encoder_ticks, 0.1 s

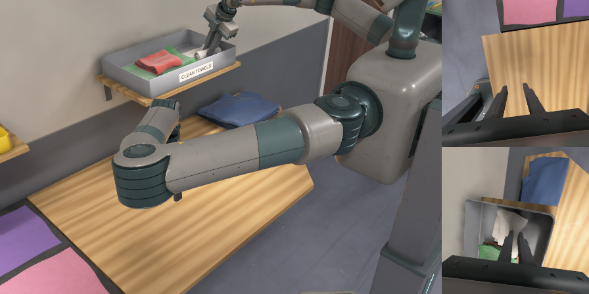R joints 101 23 -92 82 -105 79 -30, 797 -106 401, 47 0 -88, -88 0 -47, 13. L joints 95 73 -106 125 85 -80 -37, 459 397 213, 0 0 -100, 100 0 0, 43. Torso joints 812. Base. Camera -295 1004 1015, 56 -61 -56, -73 -68 0
3196,2312,1005,2979,858,2952,1709,13,3133,2877,844,3474,3013,1135,1622,43,812,0,0,2048

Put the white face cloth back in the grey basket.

3188,2291,1012,2919,916,2984,1660,11,3133,2877,844,3474,3014,1135,1622,43,812,0,0,2048
